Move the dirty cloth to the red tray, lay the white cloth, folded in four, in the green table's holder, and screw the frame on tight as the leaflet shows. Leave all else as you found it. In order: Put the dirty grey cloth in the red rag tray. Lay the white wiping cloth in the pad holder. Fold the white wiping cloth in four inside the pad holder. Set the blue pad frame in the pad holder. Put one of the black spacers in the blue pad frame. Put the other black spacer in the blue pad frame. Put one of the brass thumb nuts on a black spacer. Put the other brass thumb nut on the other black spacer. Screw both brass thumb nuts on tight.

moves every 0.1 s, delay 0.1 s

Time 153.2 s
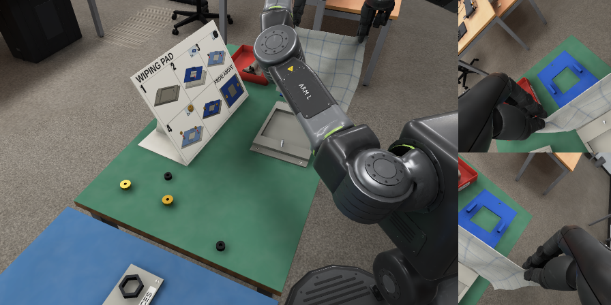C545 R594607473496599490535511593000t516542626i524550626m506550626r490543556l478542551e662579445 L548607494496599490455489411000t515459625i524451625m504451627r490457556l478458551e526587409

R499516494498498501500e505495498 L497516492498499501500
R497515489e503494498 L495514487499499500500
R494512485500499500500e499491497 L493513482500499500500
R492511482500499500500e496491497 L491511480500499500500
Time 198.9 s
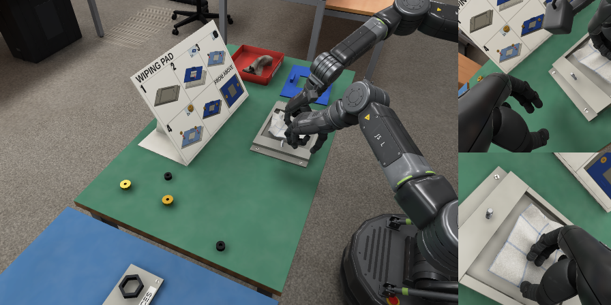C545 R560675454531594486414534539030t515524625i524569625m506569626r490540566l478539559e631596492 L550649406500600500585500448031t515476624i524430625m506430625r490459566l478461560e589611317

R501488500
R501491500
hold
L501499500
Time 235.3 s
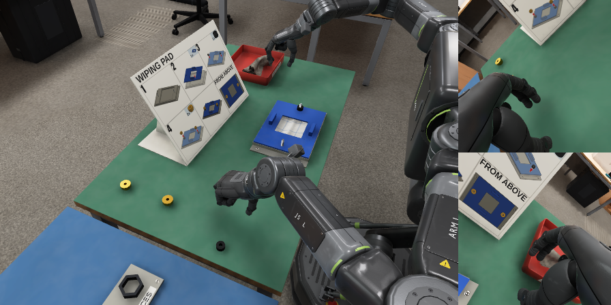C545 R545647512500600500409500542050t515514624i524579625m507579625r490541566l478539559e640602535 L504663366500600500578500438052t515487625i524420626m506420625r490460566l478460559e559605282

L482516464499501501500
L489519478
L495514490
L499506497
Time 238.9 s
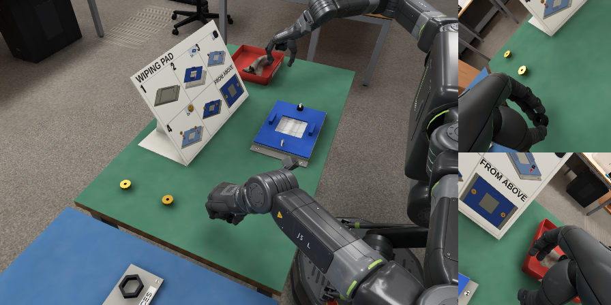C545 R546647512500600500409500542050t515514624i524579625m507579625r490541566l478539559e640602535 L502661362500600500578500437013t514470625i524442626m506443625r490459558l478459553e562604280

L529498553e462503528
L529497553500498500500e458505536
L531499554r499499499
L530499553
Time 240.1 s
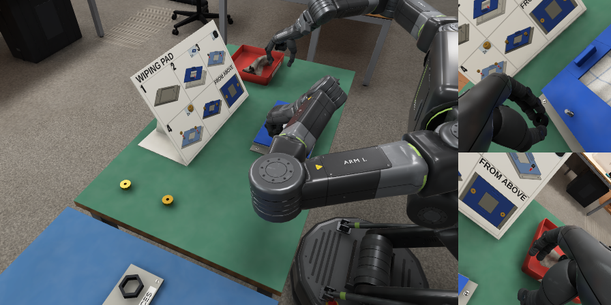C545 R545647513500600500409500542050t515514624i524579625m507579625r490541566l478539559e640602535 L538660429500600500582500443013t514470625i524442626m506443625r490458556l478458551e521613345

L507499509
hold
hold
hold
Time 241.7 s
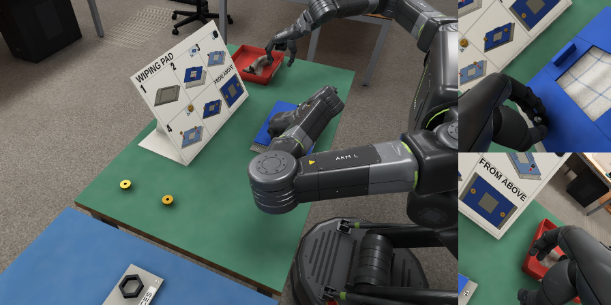C545 R546647513500600500409500542050t515514624i524579625m507579625r490541566l478539559e640602535 L541672435500600500582500443013t514471625i525442626m506443625r490457556l478458551e522621352

hold
Lt502490497i498506498m500504498
Lt501497499i499502499m500501499
L500499499500499500500t500501500i500499500m500499500
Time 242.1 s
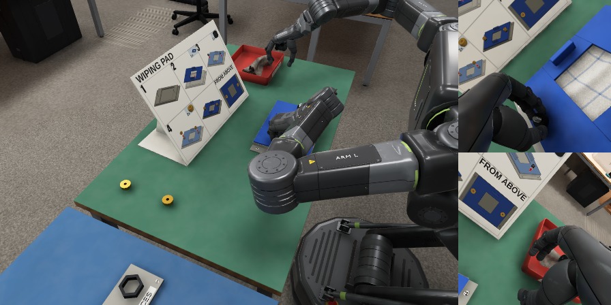C545 R546647513500600500409500542050t515514624i524579625m507579625r490541566l478539559e640602535 L541673435500600500582500443014t514471625i525442626m506443625r490457556l478458551e522621352

Lt500501500i500499500
Lt500501500i500498500m500498500
Lt500502500i500497500m500497500
Lt500505500i500493500m500493500r500501501l500501501
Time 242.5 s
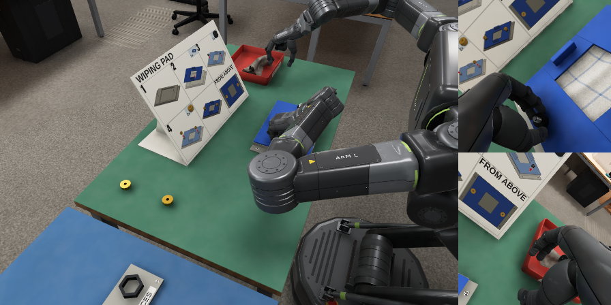C545 R546647513500600500409500542050t515514624i524579625m507579625r490541566l478539559e640602535 L541673435500600500583500444017t514473625i525440626m506442625r490457556l478458551e522621352

Lt500509499i499487499m500488500r500501502
Lt501512499i499484499m500484500r500502506l500501504
Lt501515499i499483499m500483500r500501504
Lt501511500i500488500m500487500l501501506
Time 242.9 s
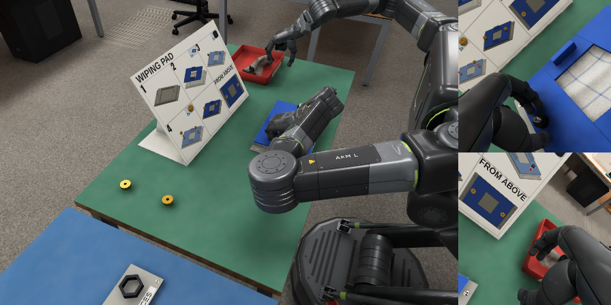C545 R546647513500600500409500542050t515514624i524579625m507579625r490541566l478539559e640602535 L541673435500600500583500444038t514481624i524428625m506429625r490459558l478460552e522621352

Lt500505500r500502503
Lm500497500r500502503l501501504
Lr500501503
hold
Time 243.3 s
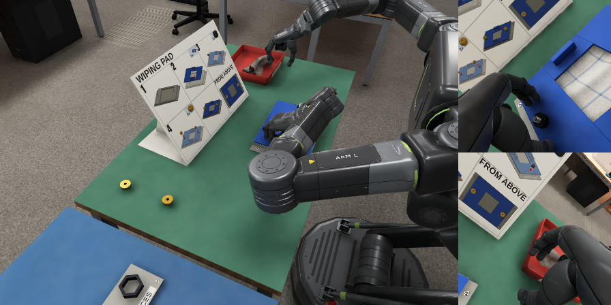C545 R546647513500600500409500542050t515514624i524579625m507579625r490541566l478539559e640602535 L541673435500600500583500444060t515491624i524416625m506416625r490461563l478461558e522621352

L501498499r500499502
L500496498
L498487497
L493478494
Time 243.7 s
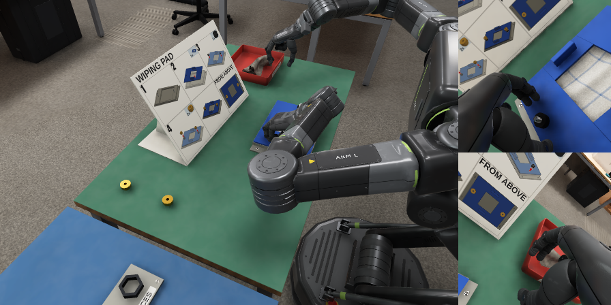C545 R546647513500600500409500542050t515514624i524579625m507579625r490541566l478539559e640602535 L541672435500600500583500444060t515491624i524416625m506416625r490460565l479461559e522621352

L479476486500501500500
L463482476
L451489468500502500500e505484447
L447496465e509486446
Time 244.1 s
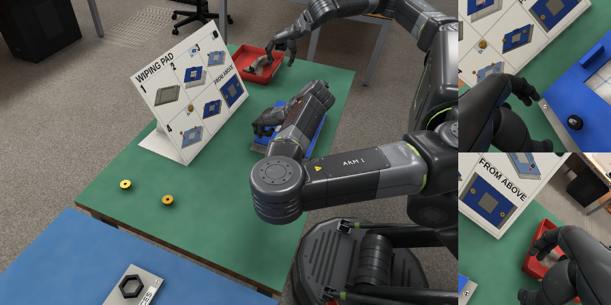C545 R546647513500600500409500542050t515514624i524579625m507579625r490541566l478539559e640602535 L529664428500600499582500443060t515491624i524416625m506416625r490460566l479461559e521615342

L445498465501502500500
L445499465
L445499464500501501500
L446499464500502501500
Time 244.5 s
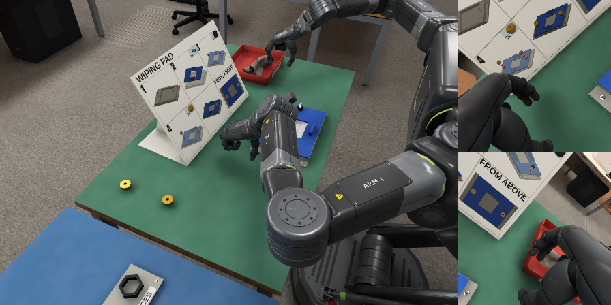C545 R545647512500600500409500542050t515514624i524579625m507579625r490541566l478539559e640602535 L505663413500600500580500441060t515491624i524416625m506416625r490460566l479461559e526611321

L445499465e511493478
L445499465500502500500
L445499465
L446501465500501501500
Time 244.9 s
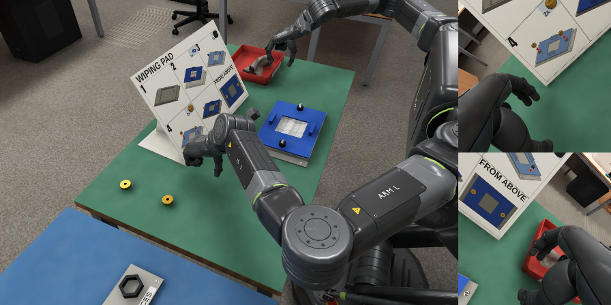C545 R545647512500600500409500542050t515514624i524579625m507579625r490541566l478539559e640602535 L481663398501600500579499438060t515491624i524416625m506416625r490460566l479461559e531609311

L450505468500501501500
L458511472500502501500
L472516481
L485517489
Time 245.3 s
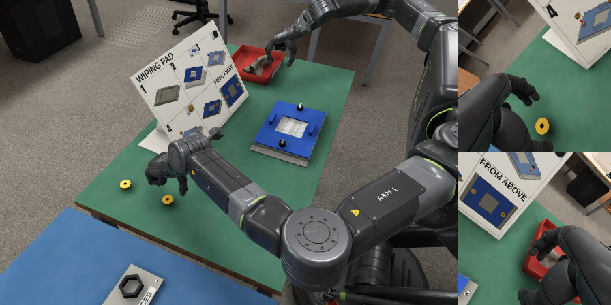C545 R545647512500600500409500542050t515514624i524579625m507579625r490541566l478539559e640602535 L461667385500600500577500437060t515491624i524416625m506416625r490460566l479461559e531610311

L494509496
L499502499
hold
hold
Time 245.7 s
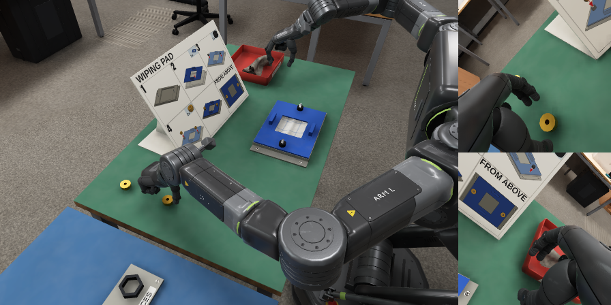C545 R545647512500600500409500542050t515514624i524579625m507579625r490541566l478539559e640602535 L458671383500600500577500437060t515491624i524416625m506416625r490460566l479461559e531612312

hold
L501499500
L501499501
L502499501
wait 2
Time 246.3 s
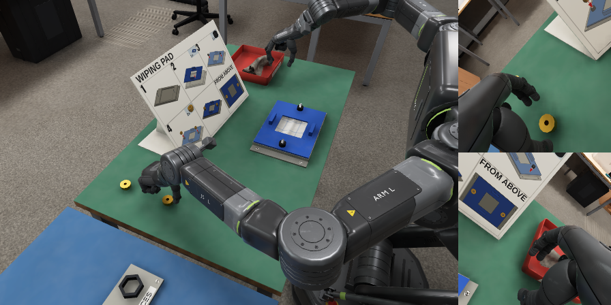C545 R545647512500600500409500542050t515514624i524579625m507579625r490541566l478539559e640602535 L458671384500600500577500437060t515491624i524416625m506416625r490460566l479461559e531612313

hold
L501507499t500494500i500505500m500505500
L501514498e499502501
L501517498t500494500i500505500m500505500
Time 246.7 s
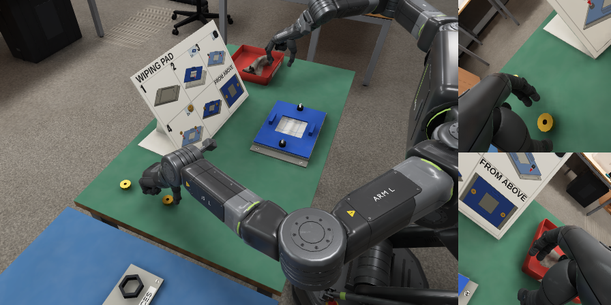C545 R545647512500600500409500542050t515514624i524579625m507579625r490541566l478539559e640602535 L458673384500600500577500437055t515488624i524419626m506419625r490460566l479461559e531613312

L500514499t500496500i500505500m500505500
L501508500t500496500i500505500m500505500
Lt500496500i500505500m500505500
Lt500496500i500506500m500505500
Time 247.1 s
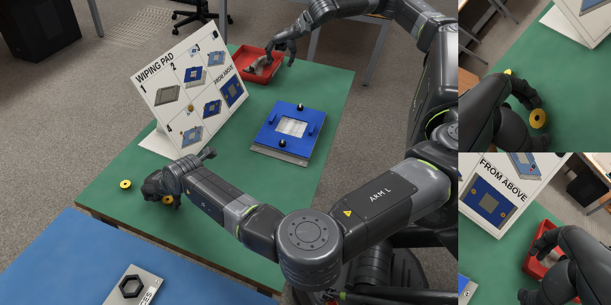C545 R545647512500600500409500542050t515514624i524579625m507579625r490541566l478539559e640603535 L458678383500600500577500437043t515483624i524425626m506425625r490460566l479461559e531614313

Lt500497500i500506500m500505500
Lt500497500i500506500m500505500
Lt500497500i500506500m500505500
Lt500496500i500506500m500505500
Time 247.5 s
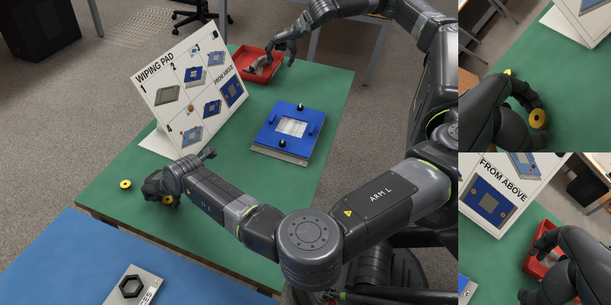C545 R545647512500600500409500542050t515514624i524579625m507579625r490541566l478539559e640603535 L458678383500600500577500437033t515479624i524432626m506431625r490460566l479461559e531614313

Li500503500m500505500
Lt500496500i499500500m500505500
Lt500496500m500505500
Lt500499500i500502499m500501499
Lt500496499i500505499m500503498l500500499
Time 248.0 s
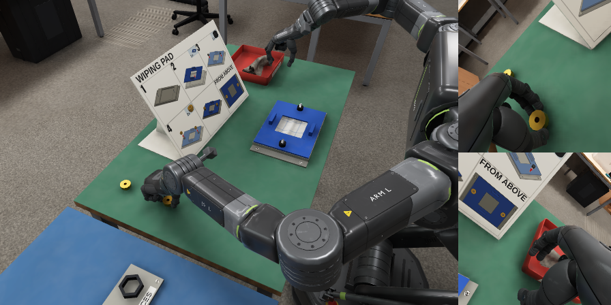C545 R545647512500600500409500542050t515514624i524579625m507579625r490541566l478539559e640603535 L458678383500600500577500437025t515476624i523435626m506436626r490460566l479461559e531614313

Lt500491498i500507499m500505498r500500497l500500497
Lt501489498i499506499m500505498l501500497
L501497500t500493499i499503499m500503499r500500497
L502488500r500500497l501499498
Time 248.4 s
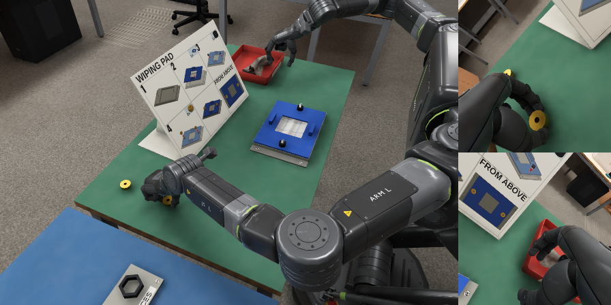C545 R545647512500600500409500542050t515514624i524579625m507579625r490541566l478539559e640603535 L458678383500600500577500437023t515475624i524438625m507437625r490460563l479461557e531614313

L503476502l501499498
L508462507r500500497l500500498
L516456514t501492498r500499497l500500498
L528466526500499500500t501491498i500504499m499504498l500500498
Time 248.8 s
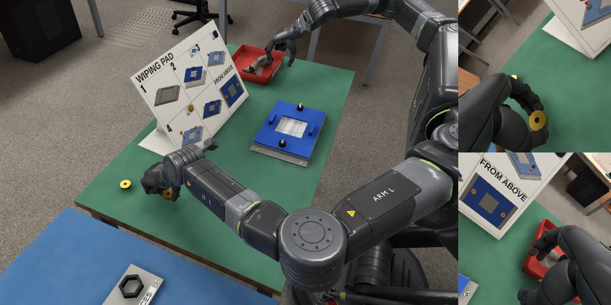C545 R545647512500600500409500542050t515514624i524579625m507579625r490541566l478539559e640603535 L460670385500600500577500437023t515475624i523437625m507437625r490460560l479460555e531611312

L540483537t501490498m499505498r500499498l500499498e496492506
L546494543500499499500i499505499r500499498e494495511
L547497544t500489497i499506498m500506498l500499499e492498515
L547499543500499500500r500499499l500499499
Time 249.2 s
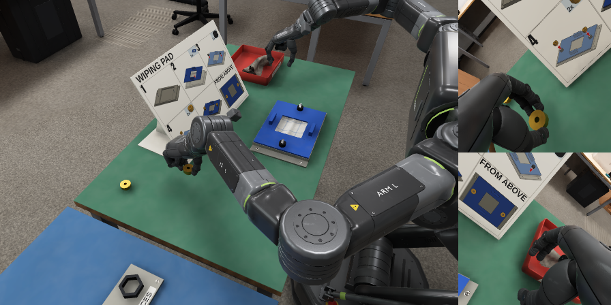C545 R545647512500600500409500542050t515514624i524579625m507579625r490541566l478539559e640602535 L475660399500600500578500438022t516474624i524437625m506437625r490459557l478460552e530607313

L547499543500499500500r499499499
L546498543500499500500
L547498543500499499500e487501537
L547498543500499499500e488500541
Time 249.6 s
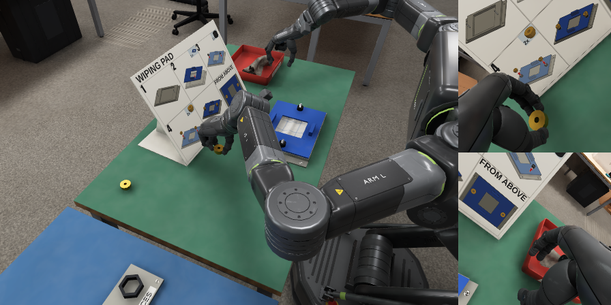C545 R545647512500600500409500542050t515514624i524579625m507579625r490541566l478539559e640602535 L495660418499600500579500439022t515474624i524438625m506437625r490458556l478459551e525609324

L547498544e489501546
L547498543500499500500e492503550
L546498542e495504553
L546498542500499500500e499503556
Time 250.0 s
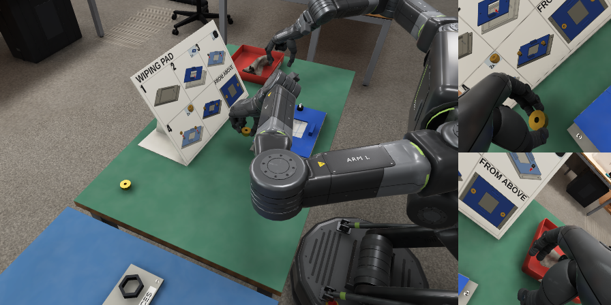C545 R545647513500600500409500542050t515514624i524579625m507579625r490541566l478539559e640602535 L515660437500600500580500440022t515474624i524438625m506437625r490458556l478459551e521609343

L546499542e503503558
L546498542500499500500e508502559
L546498542e513502559
L546498542501499500500e518502559
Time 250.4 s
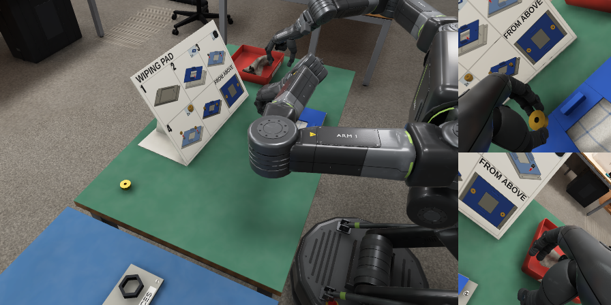C545 R546647513500600500409500542050t515514624i524579625m507579625r490541566l478539559e640602535 L534660455500600499581500441022t515474624i524438625m506437625r490458556l478459551e522611368

L546498541501499500500e522502557
L543498538500499500500e525502552
L538498533500499500500e526501544
L530498526e522500534
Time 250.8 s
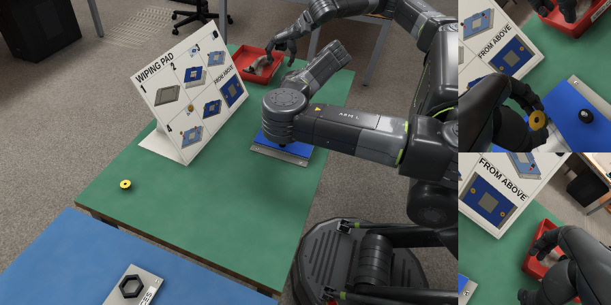C545 R546647513500600500409500542050t515514624i524579625m507579625r490541566l478539559e640602535 L554659473500600499582500443022t515474624i524438625m506437625r490458556l478459551e531611392

L520498517
L510499508
hold
L500499498501499500500
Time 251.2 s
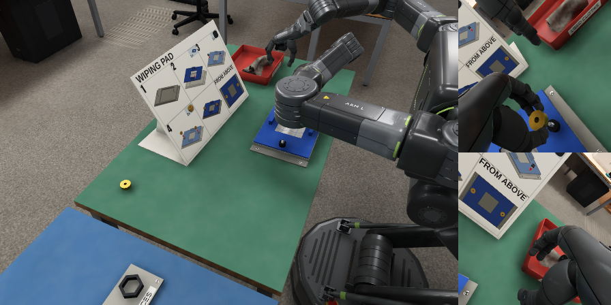C545 R546647513500600500409500542050t515514624i524579625m507579625r490541566l478539559e640602535 L563659482500600499582500443022t515474624i524438625m506437625r490458556l478459551e538611403

hold
hold
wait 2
L500498498
L499498498
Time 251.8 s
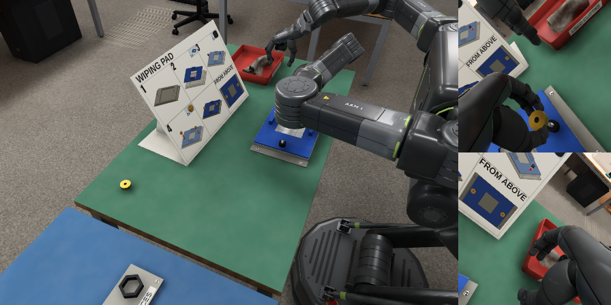C545 R546647513500600500409500542050t515514624i524579625m507579625r490541566l478539559e640602535 L563659482500600500583500444022t515474624i524438625m506437625r490458556l478459551e538612403

hold
hold
hold
L500508499
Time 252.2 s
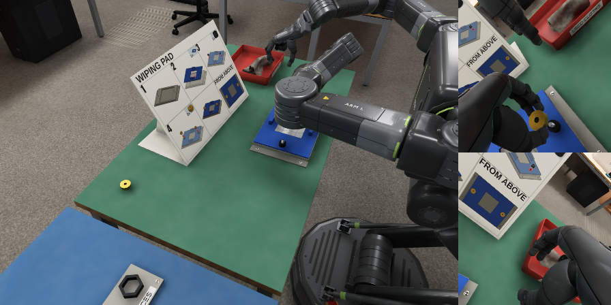C545 R546647513500600500409500542050t515514624i524579625m507579625r490541566l478539559e640602535 L563659482500600500583500444022t515474624i524438625m506437625r490458556l478459551e538612402

L499516499
L499516499
L500512499
L500510498
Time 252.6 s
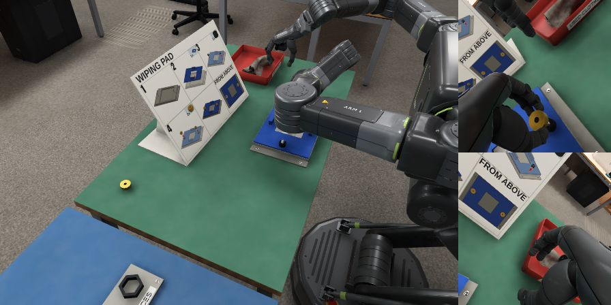C545 R545647513500600500409500542050t515514624i524579625m507579625r490541566l478539559e640602535 L562665482500600500583500444022t515474624i524438625m506437625r490458556l478459551e538615402

L500508498
L501505499e502508500
L501501499
hold
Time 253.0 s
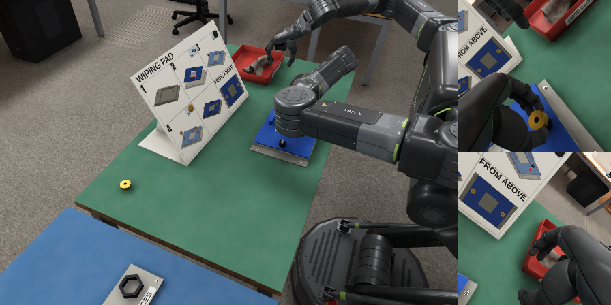C545 R545647513500600500409500542050t515514624i524579625m507579625r490541566l478539559e640602535 L562669482500600500583500444022t515474624i524438625m506437625r490458556l478459551e538618402

hold
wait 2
R500499499500497500500 Lt500494499i499503499m500503499
R500499499500494500500 Lt500501500i500501500m500501500
R501498499500492500500 L501498499i500499500m500499500
